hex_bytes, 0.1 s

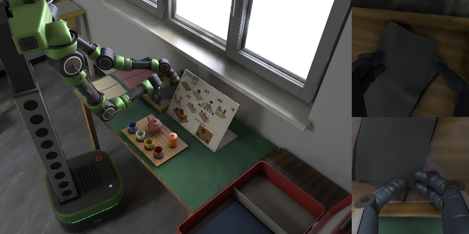R -126 1309 1558, 19 95 25, 67 6 -74, 12, tips 0 -15 145, 12 14 147, -12 15 147. L 21 1300 1647, 19 88 44, 71 19 -68, 80, tips 0 49 145, 12 -48 147, -12 -48 147. Base. Camera 1338, 0 69 73, 100 0 0

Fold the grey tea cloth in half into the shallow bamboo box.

7F980180C800800800E678008008008008008008008008007F880680D8008008005D9800800800800800800800800800800800800
